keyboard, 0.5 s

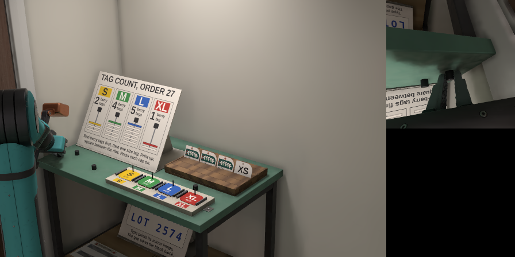R -468 768 1754, 12 64 76, -99 0 15, 14. Camera 786, -1 37 93, 100 2 0

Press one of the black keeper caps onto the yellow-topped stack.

> d29 r32 s18 e2 x8
